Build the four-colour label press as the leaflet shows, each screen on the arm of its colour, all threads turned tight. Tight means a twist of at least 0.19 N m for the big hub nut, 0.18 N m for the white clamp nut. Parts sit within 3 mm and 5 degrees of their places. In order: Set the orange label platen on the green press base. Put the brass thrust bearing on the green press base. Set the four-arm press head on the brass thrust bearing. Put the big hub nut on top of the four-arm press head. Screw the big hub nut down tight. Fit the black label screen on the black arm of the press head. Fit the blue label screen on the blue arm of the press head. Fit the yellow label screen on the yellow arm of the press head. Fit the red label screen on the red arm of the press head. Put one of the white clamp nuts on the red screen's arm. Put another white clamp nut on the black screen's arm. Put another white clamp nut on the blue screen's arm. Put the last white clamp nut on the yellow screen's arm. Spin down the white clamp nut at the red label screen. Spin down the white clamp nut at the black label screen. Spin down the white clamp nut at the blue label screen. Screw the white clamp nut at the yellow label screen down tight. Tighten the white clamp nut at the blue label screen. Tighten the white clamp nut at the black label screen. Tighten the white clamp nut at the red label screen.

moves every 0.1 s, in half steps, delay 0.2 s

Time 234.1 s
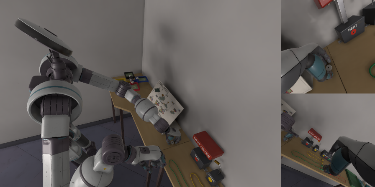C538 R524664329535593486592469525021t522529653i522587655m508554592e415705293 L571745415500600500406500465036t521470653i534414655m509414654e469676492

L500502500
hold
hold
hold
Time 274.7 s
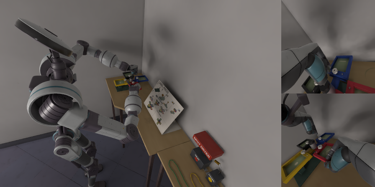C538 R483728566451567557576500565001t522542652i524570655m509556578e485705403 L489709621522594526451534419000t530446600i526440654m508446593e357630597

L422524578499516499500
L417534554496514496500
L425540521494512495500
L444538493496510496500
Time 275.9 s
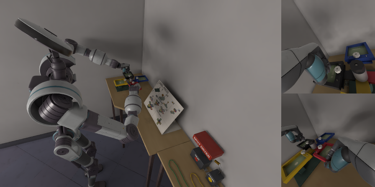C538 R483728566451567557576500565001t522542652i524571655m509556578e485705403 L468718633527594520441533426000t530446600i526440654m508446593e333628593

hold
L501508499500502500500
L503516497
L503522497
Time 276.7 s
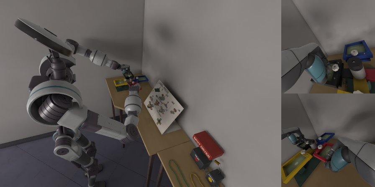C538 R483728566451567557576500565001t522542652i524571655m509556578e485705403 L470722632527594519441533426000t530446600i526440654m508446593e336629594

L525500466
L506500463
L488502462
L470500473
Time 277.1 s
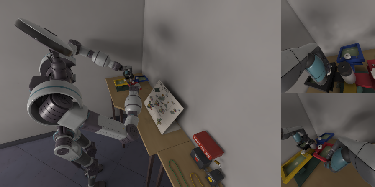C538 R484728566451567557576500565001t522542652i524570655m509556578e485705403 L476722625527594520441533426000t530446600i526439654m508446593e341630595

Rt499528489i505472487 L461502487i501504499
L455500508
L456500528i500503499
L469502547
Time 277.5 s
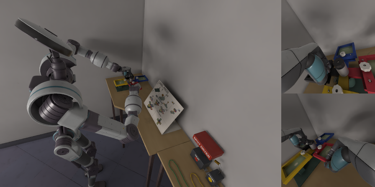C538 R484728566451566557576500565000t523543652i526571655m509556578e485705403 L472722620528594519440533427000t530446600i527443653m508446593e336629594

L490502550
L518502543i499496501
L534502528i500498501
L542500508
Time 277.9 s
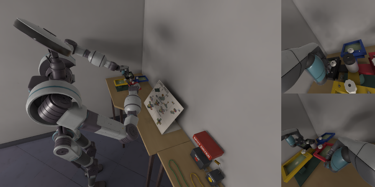C538 R483728566452567556576500565001t523542653i526571655m509556578e485705403 L468722629528594519441533426000t530446600i526441653m508446593e334629593

L539500489
L530500473e530500505
L513502464
L496498462
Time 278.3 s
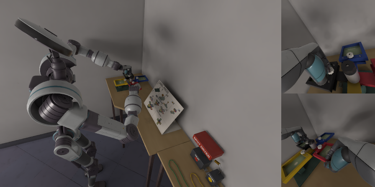C538 R484728566452567556576500565001t523542653i526571655m509556578e485705403 L476722627527594519441532426000t530446600i526439654m508446593e341630595

L477502466
L464500484i499501500
L459500498
L457500521i499502499
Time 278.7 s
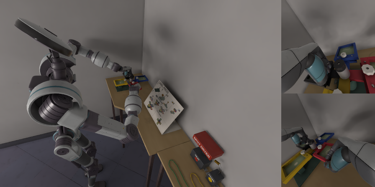C538 R484728566452567557576500565001t523542653i526571655m509556578e485705403 L474722621528594519441533427000t530446600i526439654m508446593e338629594

L460502539i500501500
L480502549i499499501
L507502546i499498501
L530502532i499498501
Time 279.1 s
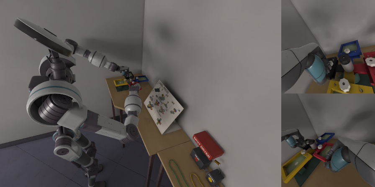C538 R483728566452567556576500565001t523542653i526571655m509556578e485705403 L466722626528594520441533426000t530446600i526442653m508446593e333628593

L539500516
L540498498i499498501
L536500481
L521502468
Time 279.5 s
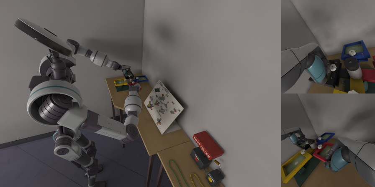C538 R484728566452567556576500565001t523542653i526571655m509556578e485705403 L473722630527594519441532426000t530446600i526439654m508446593e338630594

L505502461i500501500
L485500463i500502499
L470498473i500503499
L460500491
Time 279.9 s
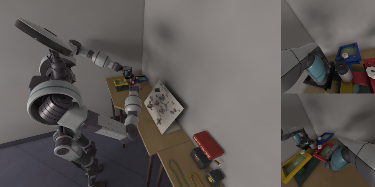C538 R484728566452567557576500565001t523542653i526571655m509556578e485705403 L475722623527594520441533426000t530445600i526439654m508446593e340630595

L457502510
L458502532i500501500
L467502549
L496502550i499496501
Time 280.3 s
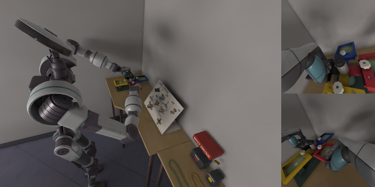C538 R484728566451567557576500565001t523542653i526571655m509556578e485705403 L469722622527594519441533427000t530446600i526444652m508446593e334629593

L519500541i499497501
L535502523i500501500
L542500508
L545500489i500499500e546500509
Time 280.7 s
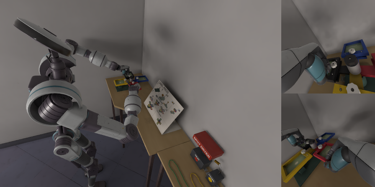C538 R483728566452567556576500565001t523542653i526571655m509556578e485705403 L470722631527594519441532426000t530445600i526441653m508446593e336629594

L544500475e542502508
L519498466
L489502461i500499500
L472500462
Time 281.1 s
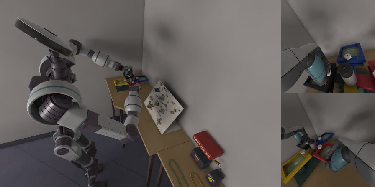C538 R484728566451567556576500565001t523542653i526571655m509556578e485705403 L478722626527594519441532426000t530446600i526441653m508446593e343630595

L470500465
L468502488i499498501
L464502513
L460502526i500499500
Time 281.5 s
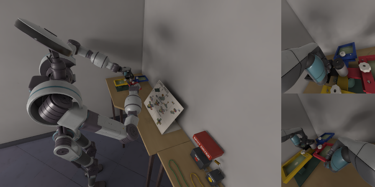C538 R483728566452567556576500565001t523542653i526571655m509556578e485705403 L472722620528594520441533426000t530446600i526441653m508446593e337630594

L462500533
L485500538
L511500542i499497501
L525502541i499498501
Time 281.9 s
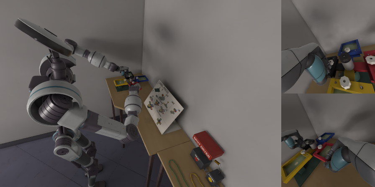C538 R483728566452567556576500565001t523542653i526571655m509556578e485705403 L465722626528594520441533426000t529447600i526441653m508446593e332628593

L528500538i500499500
L517500523
hold
L499500501
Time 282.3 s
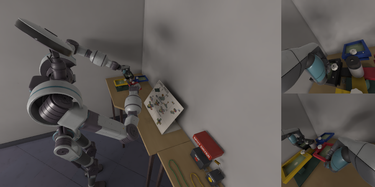C538 R484728566452567556576500565001t523542653i526571655m509556578e485705403 L470723633527594519441532426000t530445600i526440653m508446593e336629594

hold
hold
L515502489
L530500478
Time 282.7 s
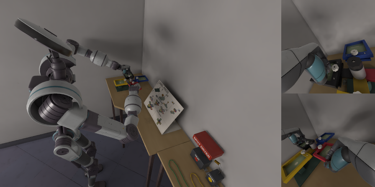C538 R483728566452567556576500565001t523542653i526571655m509556578e485705403 L470722633527594520441533426000t530445600i526440653m508446593e336629594

L541500472
L537500474i499497501
L514500469i500501500
L489500464i499497501
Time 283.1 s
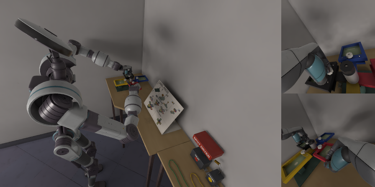C538 R484728566452567556576500565001t523542653i526571655m509556578e485705403 L477722628527594519441532426000t530445600i526439654m508446593e342631595

L472500462i500502499
L471500466
L467502486i501507498
L462502512i501504499
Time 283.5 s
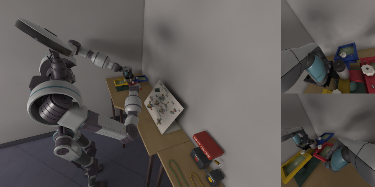C538 R484728566452567557576500565001t523542653i526571655m509556578e485705403 L474722620528594520441533426000t530445600i526439654m508446593e339630594

L459500528i500501500
L462500533i499497501
L484500536i499497501
L511502539
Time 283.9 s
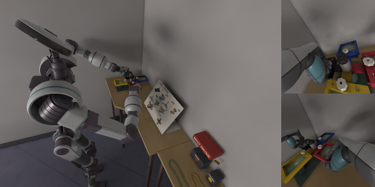C538 R483728566452567557576500565001t523542653i526571655m509556578e485705403 L466722624527594520441533426000t530446600i526441653m508446593e332629593

L527502542
L531500538i500501500
L533500514e532500507
L535500488
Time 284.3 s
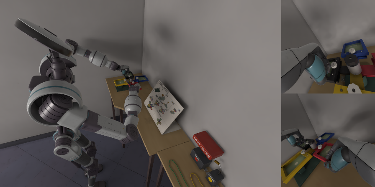C538 R484728566452567556576500565001t523542653i526571655m509556578e485705403 L470723632527594519441532426000t530446600i526440654m508446593e335629594

L540498474
L534502471i500501500
L515500468
L489500464i500501500
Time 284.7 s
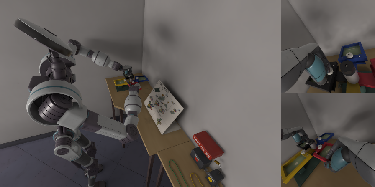C538 R483728566452567556576500565001t523542653i526571655m509556578e485705403 L477723628527594519441532426000t530445600i526440654m508446593e342630595

L474500463
Rt500528489i504473488 L470500465
L467500486
L462500512
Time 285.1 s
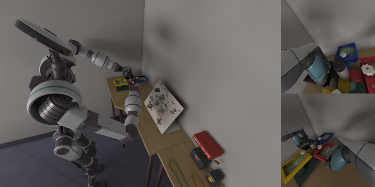C538 R484728566452567557576500565000t522542653i524571654m509556578e485705403 L474722620528594520441533426000t530445600i526440654m508446593e339630595

L461500529i500501500
R499502501 L461498532i500497501
L472484526
L488470519
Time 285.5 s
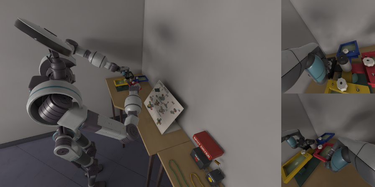C538 R483728566451567557576500565001t522542653i524571654m509556578e485705403 L466722623527594520441533426000t530446600i526441653m508446593e332628593

L499476510
L503490503
hold
hold
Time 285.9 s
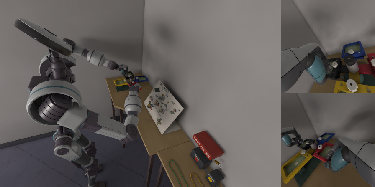C538 R483728566451567557576500565000t522542653i524571654m509556578e485705403 L464718626527594519441532426000t530446600i526441654m508446593e329627592

hold
L509484514506498505500
L518474524509498508500
L526490531503500503500
